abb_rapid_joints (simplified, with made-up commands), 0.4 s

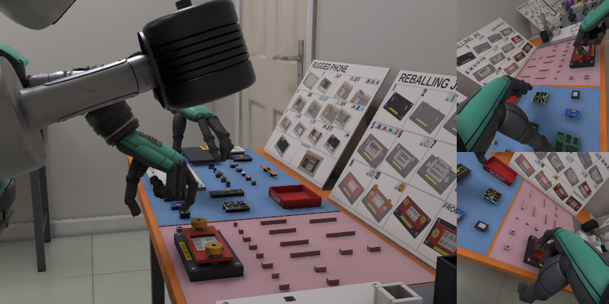R joints 126 0 -95 117 73 -100 126, 380 108 57, 0 0 -100, 98 -18 0, 43, tips 15 6 122, 15 83 118, 7 43 74, -10 40 66, -21 39 60. L joints 114 97 -92 111 132 -60 -44, 479 321 90, 0 -30 -95, -63 74 -23, 96, tips 15 12 123, 21 -106 124, 4 -106 125, -13 -107 122, -28 -104 102. Torso joints 100. Base. Camera 276 -734 335, 24 95 -21, 97 -25 0
T_ROB_R: MoveAbsJ [126.4,0.3,-95.1,117.5,73.1,-99.7,125.9], v10, fine, tool0;
T_ROB_R: g_MoveTo 42.5;
T_ROB_R: Set_thumb [15.0,5.5,121.9];
T_ROB_R: Set_index [14.9,83.0,117.5];
T_ROB_R: Set_middle [6.6,43.1,73.8];
T_ROB_R: Set_ring [-9.9,40.2,66.3];
T_ROB_R: Set_little [-20.9,39.5,59.5];
T_ROB_L: MoveAbsJ [114.5,96.8,-91.8,110.6,132.0,-60.3,-44.1], v10, fine, tool0;
T_ROB_L: g_MoveTo 96.0;
T_ROB_L: Set_thumb [15.1,12.0,123.1];
T_ROB_L: Set_index [21.1,-105.7,124.2];
T_ROB_L: Set_middle [4.0,-106.2,125.3];
T_ROB_L: Set_ring [-12.5,-106.9,121.6];
T_ROB_L: Set_little [-28.1,-104.4,102.2];
Set_torso [99.8];
Set_base [0.0,0.0,0.0];

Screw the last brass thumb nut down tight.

T_ROB_R: MoveAbsJ [124.9,22.1,-96.1,127.1,66.3,-66.6,72.4], v300, fine, tool0;
T_ROB_R: g_MoveTo 18.2;
T_ROB_R: Set_thumb [17.0,24.1,105.9];
T_ROB_R: Set_index [17.0,70.2,107.7];
T_ROB_R: Set_middle [6.6,43.5,73.3];
T_ROB_R: Set_ring [-9.9,40.2,65.4];
T_ROB_R: Set_little [-20.6,39.5,59.6];
T_ROB_L: MoveAbsJ [114.5,96.9,-91.8,110.7,132.0,-60.4,-44.1], v10, fine, tool0;
Set_base [0.0,0.1,0.0];
